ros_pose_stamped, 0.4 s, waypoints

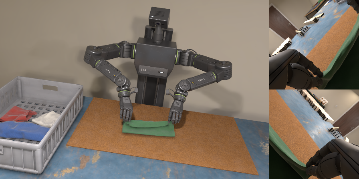R 635 -87 70, 16 6 -99, 91 38 17, 0, tips 13 33 105, 20 43 106, 3 40 106, -11 38 103, -24 40 92. L 588 140 70, 16 -4 -99, -96 21 -17, 0, tips 14 -32 105, 23 -41 105, 3 -39 106, -11 -38 102, -23 -39 92. Base. Camera 1864 26 807, -91 -7 -41, -12 99 10
right_pose: {position: {x: 0.6350, y: -0.0866, z: 0.0701}, orientation: {x: 0.553, y: 0.829, z: 0.070, w: 0.050}}
right_gripper: {position: 0.0000}
right_thumb: {thumb_x: 0.0134, thumb_y: 0.0332, thumb_z: 0.1054}
right_index: {index_x: 0.0196, index_y: 0.0426, index_z: 0.1057}
right_middle: {middle_x: 0.0027, middle_y: 0.0403, middle_z: 0.1065}
right_ring: {ring_x: -0.0106, ring_y: 0.0378, ring_z: 0.1026}
right_little: {little_x: -0.0236, little_y: 0.0402, little_z: 0.0919}
left_pose: {position: {x: 0.5884, y: 0.1403, z: 0.0695}, orientation: {x: -0.625, y: 0.776, z: -0.066, w: 0.052}}
left_gripper: {position: 0.0000}
left_thumb: {thumb_x: 0.0141, thumb_y: -0.0322, thumb_z: 0.1054}
left_index: {index_x: 0.0226, index_y: -0.0407, index_z: 0.1051}
left_middle: {middle_x: 0.0026, middle_y: -0.0388, middle_z: 0.1056}
left_ring: {ring_x: -0.0106, ring_y: -0.0379, ring_z: 0.1020}
left_little: {little_x: -0.0234, little_y: -0.0394, little_z: 0.0919}
base: {forward: 0.0000, left: 0.0000, turn_left: 0.000}

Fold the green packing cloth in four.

right_pose: {position: {x: 0.6081, y: -0.0907, z: 0.0426}, orientation: {x: 0.552, y: 0.826, z: 0.097, w: 0.066}}
right_thumb: {thumb_x: 0.0145, thumb_y: 0.0526, thumb_z: 0.0976}
right_index: {index_x: 0.0168, index_y: 0.0317, index_z: 0.1005}
right_middle: {middle_x: 0.0041, middle_y: 0.0343, middle_z: 0.1032}
right_ring: {ring_x: -0.0106, ring_y: 0.0377, ring_z: 0.1026}
right_little: {little_x: -0.0235, little_y: 0.0407, little_z: 0.0919}
left_pose: {position: {x: 0.5612, y: 0.1364, z: 0.0424}, orientation: {x: -0.624, y: 0.774, z: -0.088, w: 0.070}}
left_thumb: {thumb_x: 0.0141, thumb_y: -0.0509, thumb_z: 0.0981}
left_index: {index_x: 0.0169, index_y: -0.0304, index_z: 0.1005}
left_middle: {middle_x: 0.0037, middle_y: -0.0338, middle_z: 0.1030}
left_ring: {ring_x: -0.0105, ring_y: -0.0387, ring_z: 0.1025}
left_little: {little_x: -0.0233, little_y: -0.0394, little_z: 0.0919}
